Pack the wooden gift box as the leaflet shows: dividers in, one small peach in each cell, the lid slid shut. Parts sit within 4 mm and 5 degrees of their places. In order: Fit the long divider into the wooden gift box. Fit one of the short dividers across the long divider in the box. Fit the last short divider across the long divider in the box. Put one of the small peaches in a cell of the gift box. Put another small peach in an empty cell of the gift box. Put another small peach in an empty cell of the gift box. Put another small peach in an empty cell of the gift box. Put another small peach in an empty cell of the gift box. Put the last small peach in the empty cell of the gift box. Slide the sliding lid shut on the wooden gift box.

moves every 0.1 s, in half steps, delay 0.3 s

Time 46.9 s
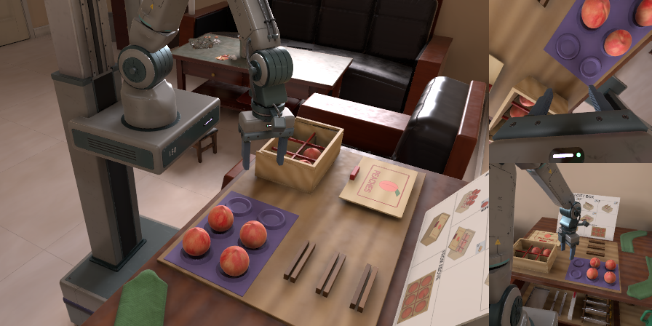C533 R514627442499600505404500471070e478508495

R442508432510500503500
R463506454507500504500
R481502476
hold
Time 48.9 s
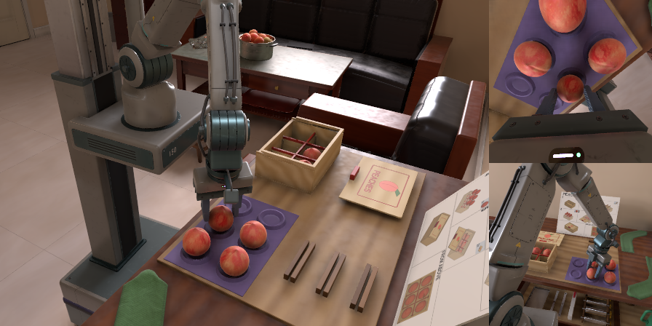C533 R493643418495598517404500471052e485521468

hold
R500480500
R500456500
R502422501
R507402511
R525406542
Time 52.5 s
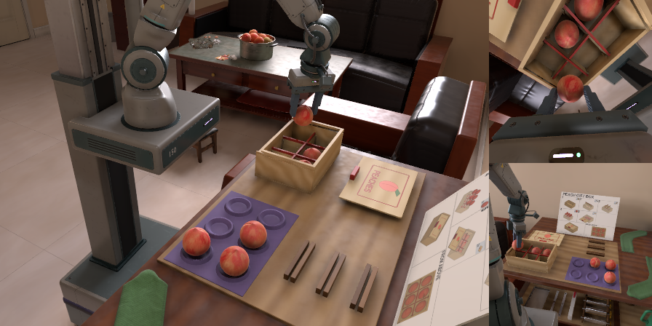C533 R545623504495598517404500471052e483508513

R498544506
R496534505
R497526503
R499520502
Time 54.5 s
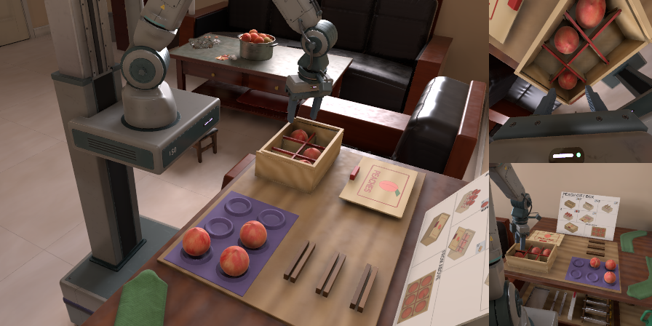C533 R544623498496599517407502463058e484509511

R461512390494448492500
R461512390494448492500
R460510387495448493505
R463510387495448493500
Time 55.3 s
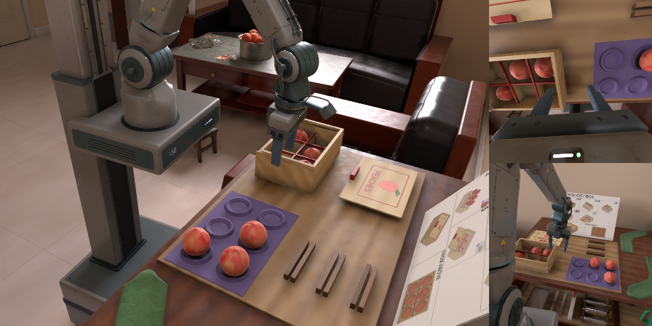C533 R527626451498600509457507410067e480509492

R463512390494448495500
R462512392494450495500
R464510398493452496504
R472506420494462498500
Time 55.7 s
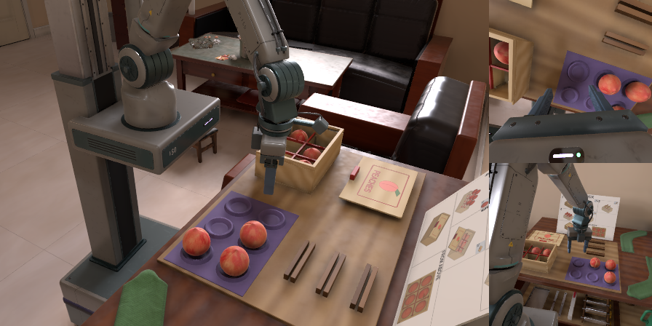C533 R518628428499600504494504400071e479512481

R480504445496474499500
R490502471497486500500
hold
hold
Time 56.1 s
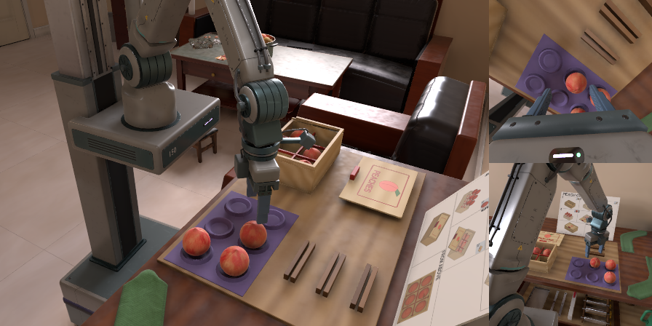C533 R511630409500600501525501403075e476516469

hold
hold
hold
hold
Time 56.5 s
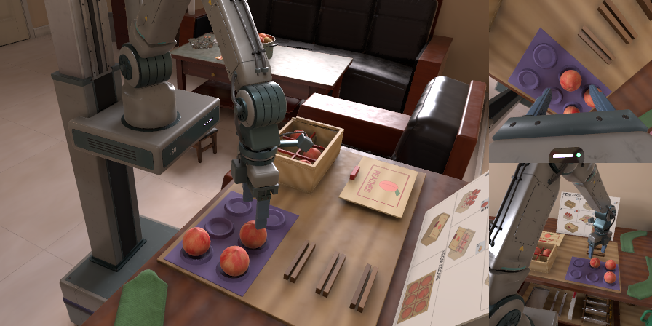C533 R510630406500600500529500404075e476517467

R502500501
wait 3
R498514499
R498530499500500497494
R498544499
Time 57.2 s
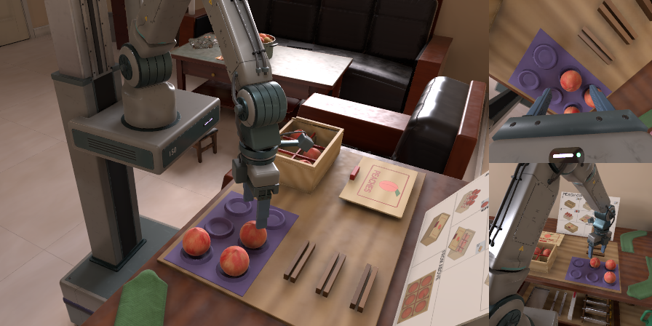C533 R511630407500600500529500404075e476517467

R498546499500502500488
R500542500
R500532500500500500500
R500518500
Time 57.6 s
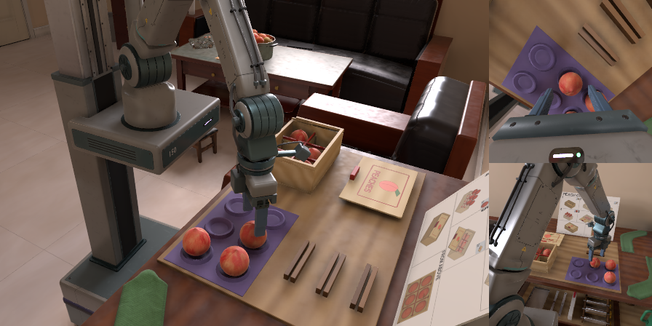C533 R510637406501600500529499404061e477519465

hold
hold
R500500500500500500490
hold
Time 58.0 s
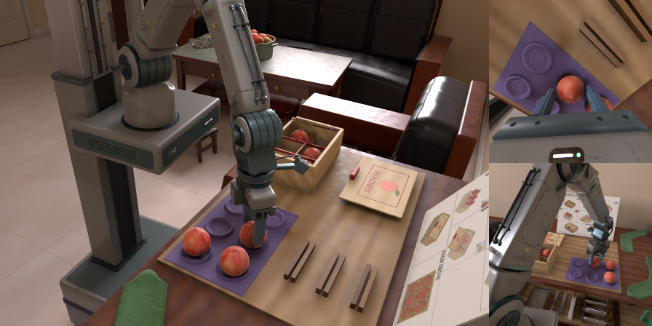C533 R511643406501600500529500404061e479522461

hold
hold
hold
hold
R498480499
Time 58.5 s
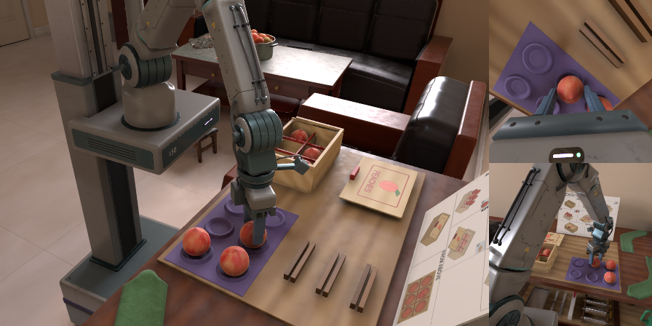C533 R511643406501600500529500404053e479522461

R500456500
R500420503
R504400514
R515406548
R526430586
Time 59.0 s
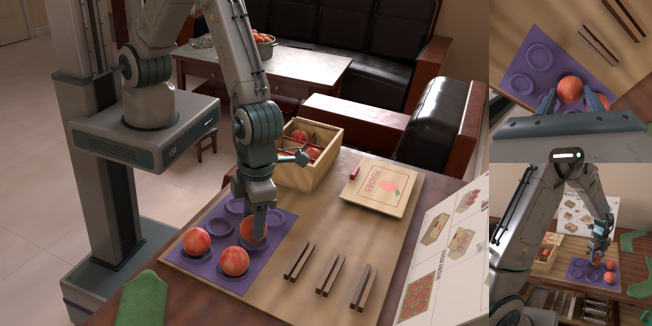C533 R511637406501600500529500404053e478520463

R534464613
R537488626
R539502630
R537504631
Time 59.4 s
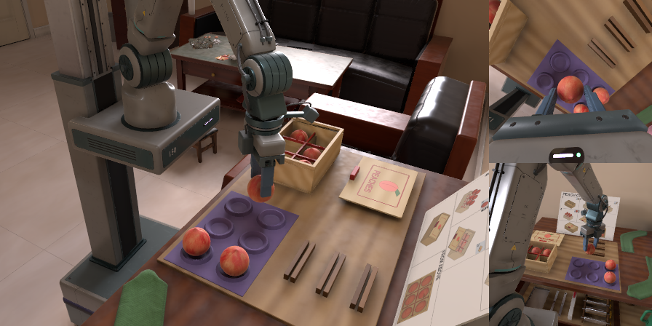C533 R514619419501600499528499404053e472511476

R539502630
R537502628
R537502628
R537502628502500501500
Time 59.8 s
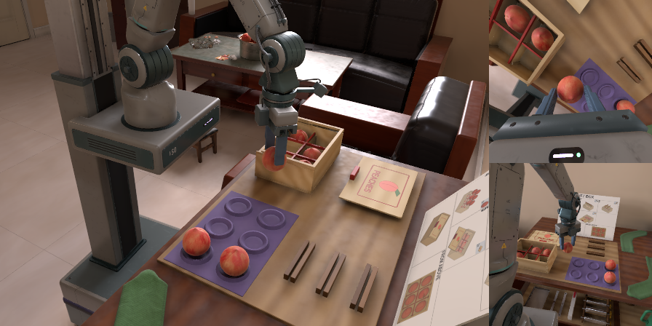C533 R523619446501600499528499404053e470505489

R536502623
R534502610
R526502586
R516502557
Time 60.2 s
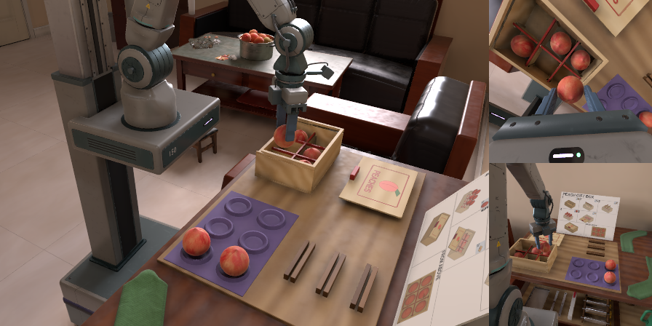C533 R531620474500600499528499404053e469503499

R508500528
hold
hold
hold
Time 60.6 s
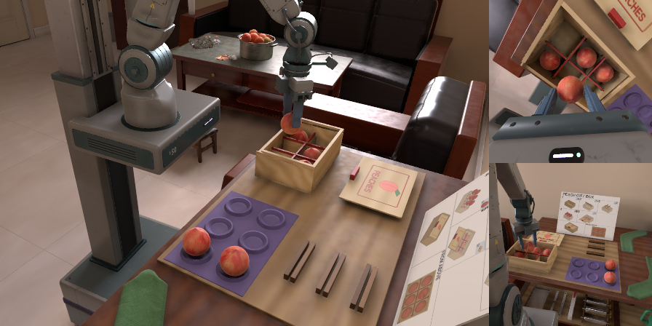C533 R536621490500600500528499404053e471503504

hold
R500518500
R498538499
R498550499499500502500e537516502
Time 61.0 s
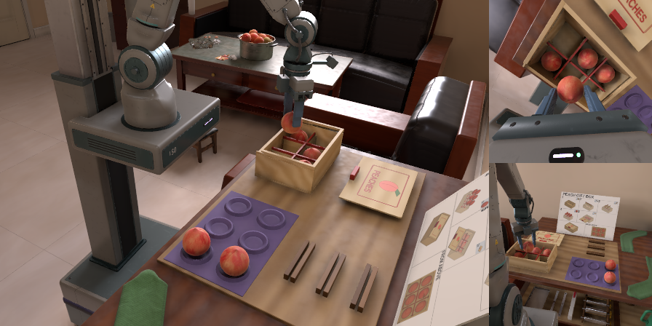C533 R536620490501600500528500404053e471503504

R498552499
R499550502
R500544500
R500534500
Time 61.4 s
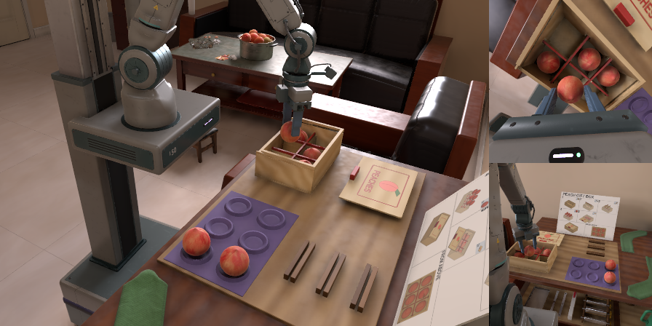C533 R536628490500600499528499404053e476505504

R500526500
R498520499
R500516500500500500503
hold
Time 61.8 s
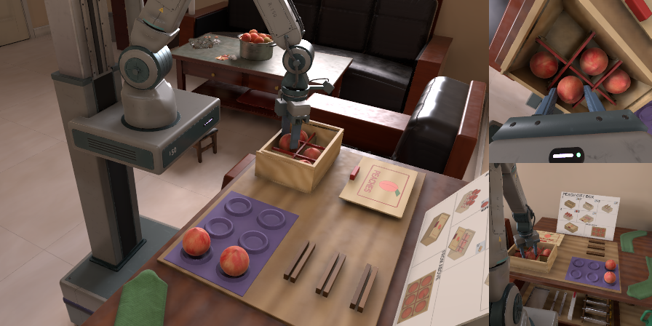C533 R536637490500600499528499404053e483509503

hold
hold
hold
hold
